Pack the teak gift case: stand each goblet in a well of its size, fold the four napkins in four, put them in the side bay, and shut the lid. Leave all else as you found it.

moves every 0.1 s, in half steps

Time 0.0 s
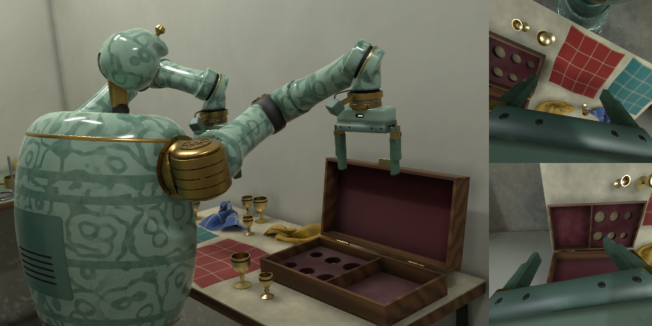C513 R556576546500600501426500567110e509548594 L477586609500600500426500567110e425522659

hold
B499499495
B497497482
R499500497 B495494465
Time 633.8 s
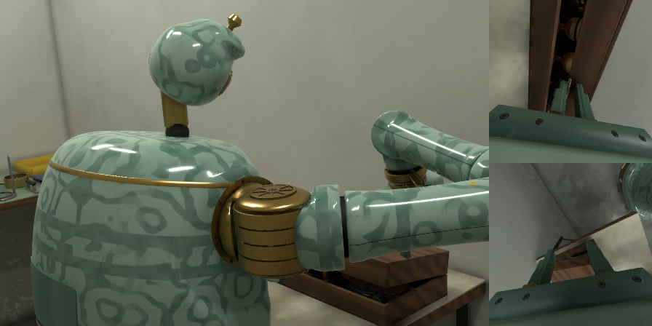C513 R568602501517598512406520473055e581560426 L526625556574540554532408524015e458596593

L498510499503500499500
L498510499503500499500
L500510500502498496500
L500510500
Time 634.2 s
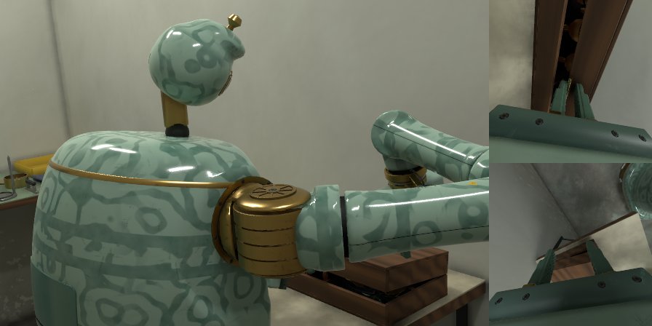C513 R568602501517598512406520473055e581560426 L526628556574538555530407523015e457598592

L500512500503500499500
L500510500503500499500e504498500
L500510500502500496500
L500510500
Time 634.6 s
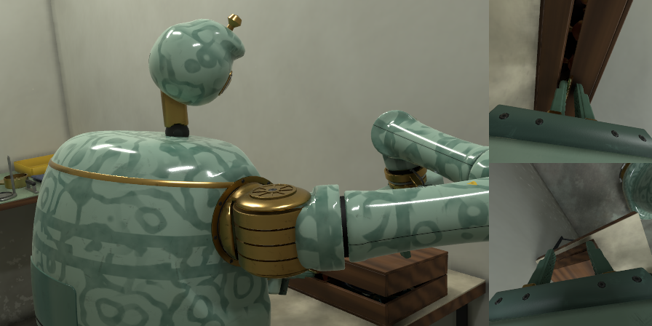C513 R568602501517598512406520473055e581560426 L525630556575536556529407521015e458599592

L500510500501500498500
L500510500503500499500
L500508500
L502508501501500498500
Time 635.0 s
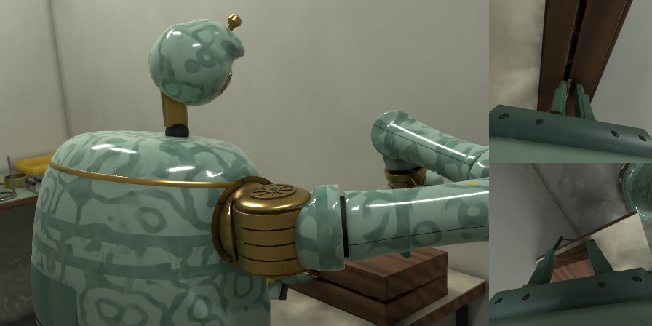C513 R568602501517598512406520473055e581560426 L525632555576534556527406520015e458600591

L502508501501500498500
L501506503501500498500
L501506503
L501506503501500498500
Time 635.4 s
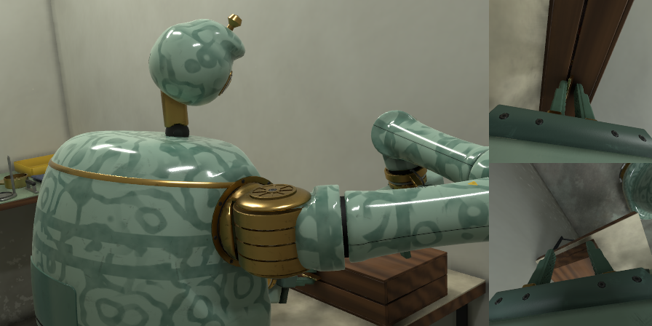C513 R568602501517598512406520473055e581560426 L525634555576532556526405519015e458601591

L502506501
L502506501
L501504503502500501500
L501506503
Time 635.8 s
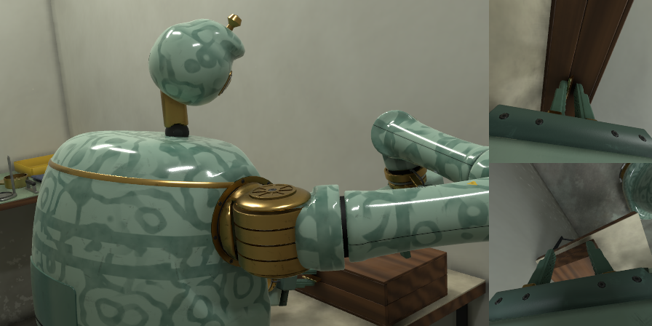C513 R568602501517598512406520473055e581560426 L525634555577530556525405518014e458601590

L501506503500500500500
L500500500500500500500
L502496501
hold
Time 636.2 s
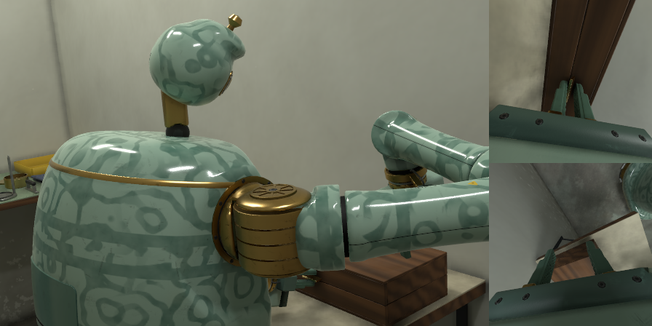C513 R568602501517598512406520473055e581560426 L525635555577530557525405518014e457602590

hold
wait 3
L498500499
L497500496
L494500495
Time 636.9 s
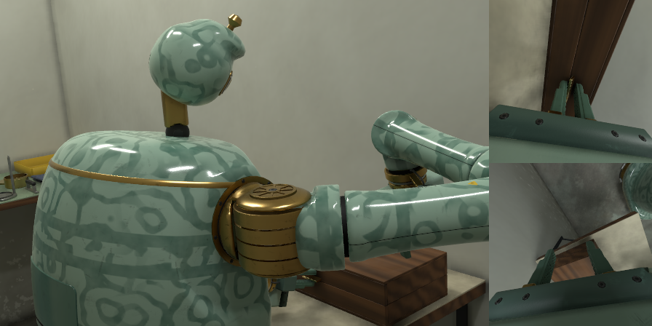C513 R568602501517598512406520473055e581560426 L525635555577530557525405518014e457602590

L492500494
L490502493
L488502492
L488500492500500500514
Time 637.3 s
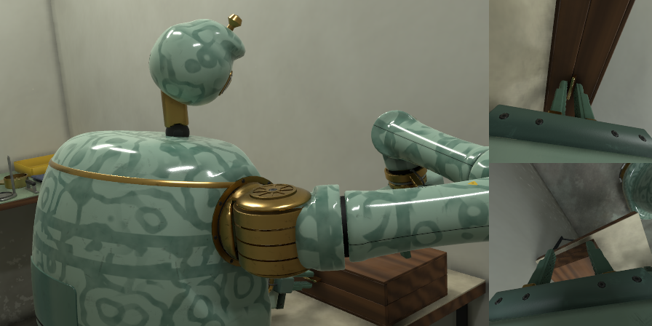C513 R568602501517598512406520473055e581560426 L523635554577530557525405518014e456604589

L488496492
L488494492500500500532
L488494492
L492492494500500500512
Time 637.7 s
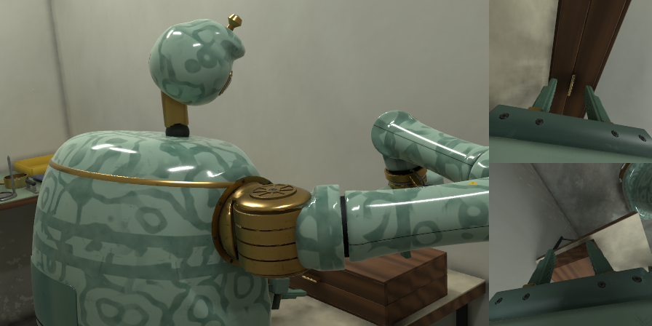C513 R568602501517598512406520473055e581560426 L521634552577530557525405518048e455606589

L494494495
L496496498
L498496499
hold
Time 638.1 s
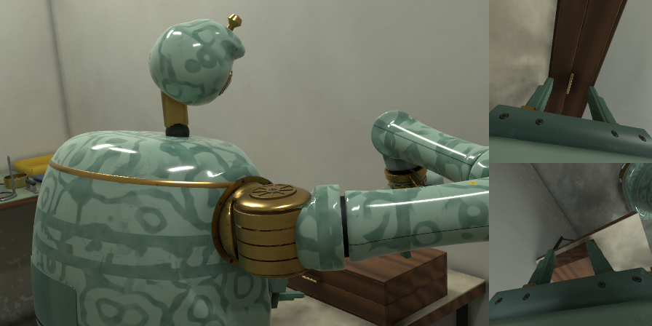C513 R568602501517598512406520473055e581560426 L520633552577531556525405518060e454606588

hold
hold
R498496499 L498496499
R498484499e496474495 L498486499e470510489
R498470499e490452493 L498472499e446510482
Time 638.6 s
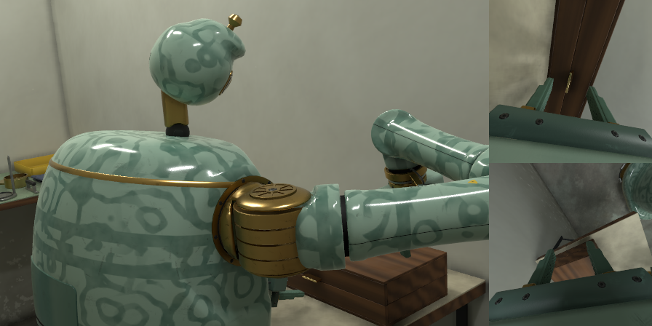C513 R568601501517598512406520473055e580558426 L520632552577531556525405518060e452608588

R496456498501500498500e487438491 L496458498e442498477
R496450498e486436493 L498450499501500498500e447492475
R501448498e488438494 L500448500e454486476
R500452500e487446495 L500454500e462480478
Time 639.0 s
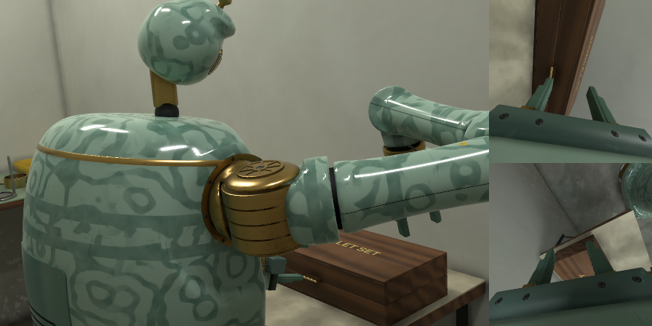C513 R568591501518598513406521473055e578544424 L520622552577530557524405518060e441606582

R498458499e488452496 L498458499e470476480
R498458499e488454496 L498458499e472474481
R500458500e488452496 L498458499e472474479
R500458500e490452497 L498458499e474474480
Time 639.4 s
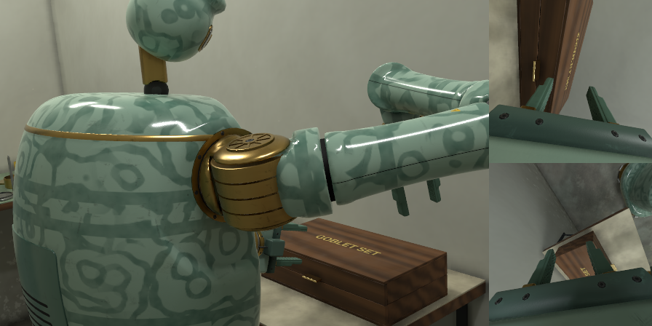C513 R568582501518598513406521473055e575534424 L520613552577530557524405518060e434601578

R501462498e490456497 L500462500e476474481
R498462499e490458497 L500462500e477474479
R498462499e492456498 L500460500e476474477
R500458500e491452500 L498456499e475476474
